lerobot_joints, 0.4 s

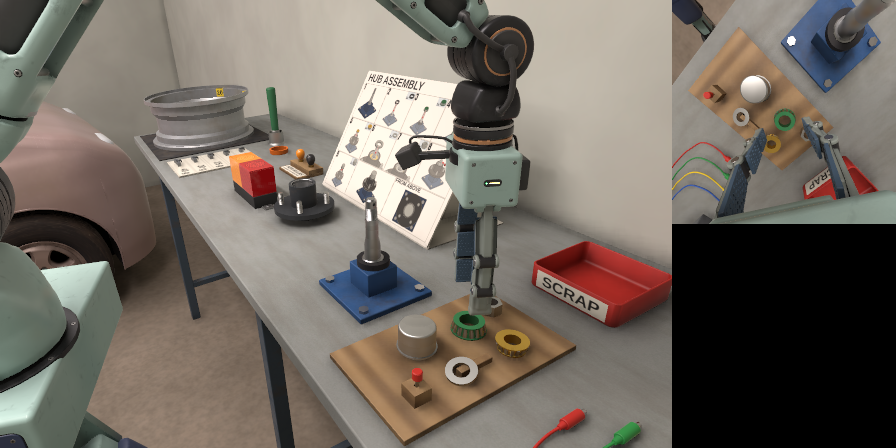R joints -12 35 -10 94 7 52 12, 555 43 84, 0 0 -100, 20 98 0, 64. Torso joints 352. Camera 301 -425 415, 16 89 -42, 98 -20 -6
{"j1.pos": -11.9, "j2.pos": 34.7, "j3.pos": -9.6, "j4.pos": 94.0, "j5.pos": 6.7, "j6.pos": 51.9, "j7.pos": 11.5, "grip.pos": 47, "t1.pos": 351.6}

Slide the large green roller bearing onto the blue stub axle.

{"j1.pos": -11.5, "j2.pos": 38.0, "j3.pos": -9.0, "j4.pos": 95.0, "j5.pos": 7.3, "j6.pos": 47.5, "j7.pos": 11.2, "grip.pos": 43, "t1.pos": 351.6}
